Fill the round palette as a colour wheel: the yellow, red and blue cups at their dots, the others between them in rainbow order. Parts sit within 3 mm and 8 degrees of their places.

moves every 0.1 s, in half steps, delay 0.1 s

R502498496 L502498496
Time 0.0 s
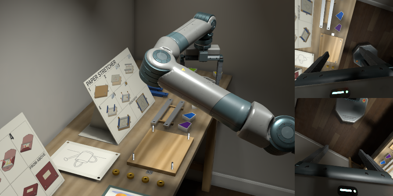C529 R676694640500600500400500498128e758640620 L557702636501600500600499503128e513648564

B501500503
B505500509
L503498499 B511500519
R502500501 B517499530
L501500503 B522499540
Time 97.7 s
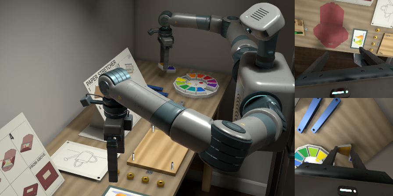C529 R532751797500600501474499597053e614685770 L483702509501600500509500600128e549648456

R606502446498454499500e607470483
R603504447498454499500e600472479
R592512452497458501500
R577520458498466499500
R550516472498478499500
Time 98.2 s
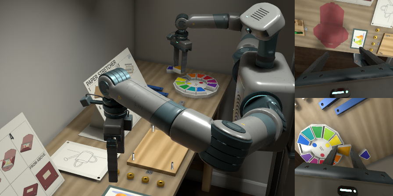C529 R552752787500600501445499584053e635678767 L483702509501600500509500600128e548648456

R526510484
hold
hold
hold
hold
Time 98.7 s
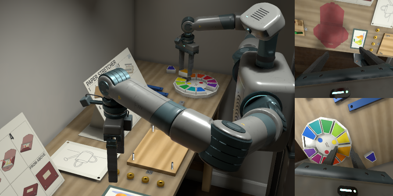C529 R558755783500600500437500578053e641676765 L483702509501600500509500600128e548648456

R504516500
R504534500
R504544500
R502538501
R500526500
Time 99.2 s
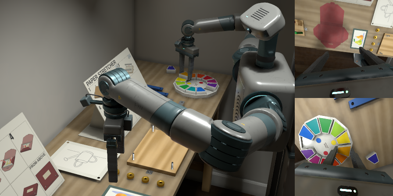C529 R559760784500600500437500578053e641676765 L483702509501600500509500600128e548648456

R500516500500500500515
R501508498
hold
hold
hold
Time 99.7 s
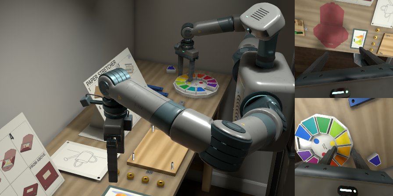C529 R559763784500600500437500578068e640676766 L483702509501600500509500600128e548648456

hold
R503474499
R501452503500502500497
R490442524501514503500
R476448553499530502500
R457462588500550500500
R444476615500564500500
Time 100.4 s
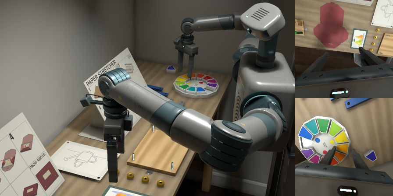C529 R557756787499600500442500582065e639676766 L483702509500600500509500600128e548648456

R438492630501574498500
R437506634502576501500
R446526620503568499500
R454540600503558499500
R472536564503538499500
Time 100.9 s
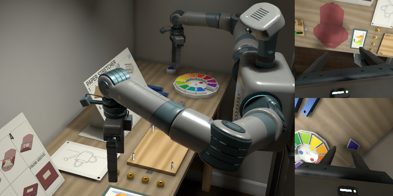C529 R546754811500600499485501599065e620682770 L483702509501600500509500600128e548648456

R485522535
hold
hold
hold
hold
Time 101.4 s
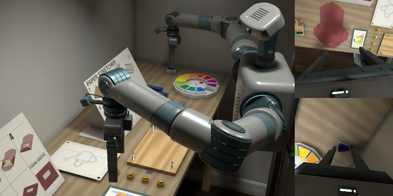C529 R542759819500600499502501600065e611686770 L483702509501600500509500600128e549648456

hold
R501514498
R501528498
R502536496
R501532498
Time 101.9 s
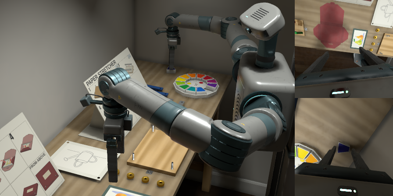C529 R542761819500600500502500600065e611686770 L483702509501600500509500600128e549648456

R501520498
hold
hold
R503496499500500500484
hold
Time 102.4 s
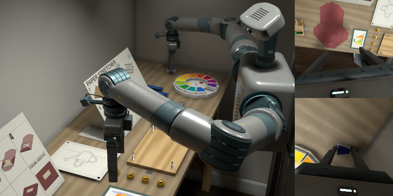C529 R541766819500600500502500600065e610687770 L483702509501600500509500600128e549648456

hold
hold
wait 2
R502468496
R504440493
R514422476501494503500
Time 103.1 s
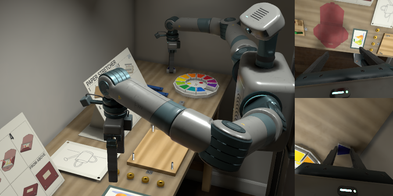C529 R542765819500600500502500600053e610687770 L483702509501600500509500600128e549648456

R531424453500486500500
R551440422500478500500e589468493
R564458400500472500500e603468487
R573476387497468501500
R577490380497466501500
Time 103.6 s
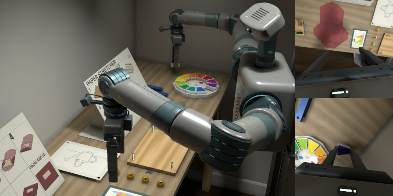C529 R548752810500600501492499600053e623681769 L483702509501600500509500600128e549648456

R578496378497464501500
R576498377498464499500
R576498377498464499500e591474467
R576498377496466498500e587478466
R578500378496466498500e586482463
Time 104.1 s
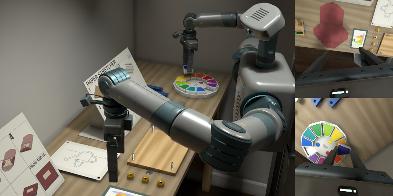C529 R562751787500600501468499595053e644674764 L483702509501600500509500600128e548648456

R579500379496466498500
R577502380498464499500
R574504381497466501500
R568514393497468501500
R556520412497474501500e550490467
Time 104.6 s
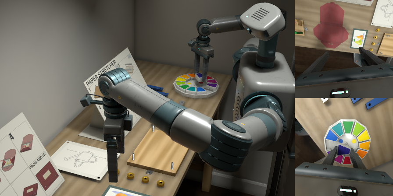C529 R577751763500600501447499585053e661670756 L483702509501600500509500600128e548648456

R538518443e531498480
R518510469498492499500e513504493
hold
hold
hold
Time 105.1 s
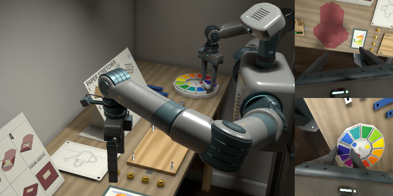C529 R584754751500600500437500578053e668669751 L483702509501600500509499600128e548648456

hold
hold
hold
R502500501
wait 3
R502518501
R502534501
R502544501
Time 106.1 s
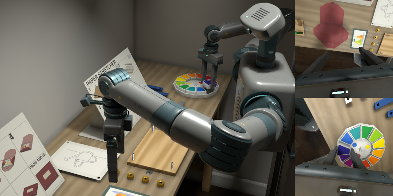C529 R585755751500600500437500578053e668669751 L483702509501600500509500600128e548648456

R502540501
R503528499
R503518499500498500515
hold
hold
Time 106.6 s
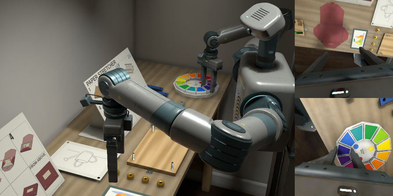C529 R585762752500600500437500578064e666670753 L483702509501600500509500600128e548648456

hold
hold
hold
R501474498
R501446498e511496492
R503412495e521492486
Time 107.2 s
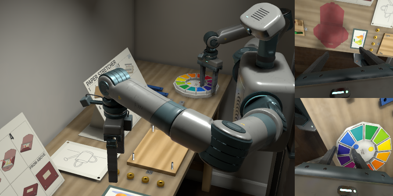C529 R585761752500600500437500577068e666670753 L483702509501600500509500600128e548648456

R505390489e524490483
R508378479
R509378469
R512392459
R515410454
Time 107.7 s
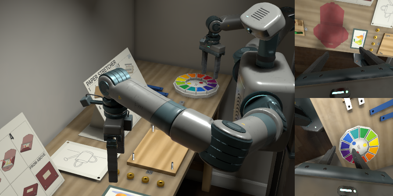C529 R585740748500600500437500578068e670667750 L483702509501600500509500600128e548647456

R512442463
hold
hold
hold
hold
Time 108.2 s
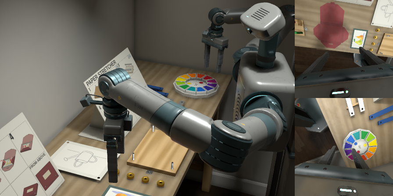C529 R587730743500600500437500578068e672664748 L483702509501600500509500600128e548647456

hold
hold
hold
hold
hold
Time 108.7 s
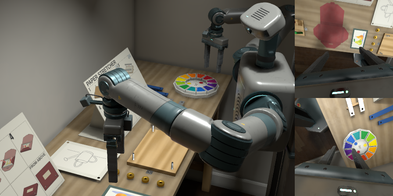C529 R587731743500600500437500577068e672664748 L483702509501600500509499600128e548647456

hold
hold
hold
hold
hold
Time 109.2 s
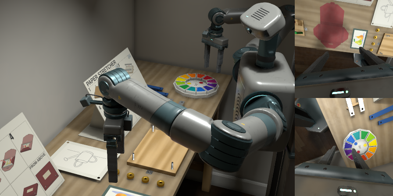C529 R587731743500600500437500578068e672664748 L483702509501600500509500600128e548647456

done
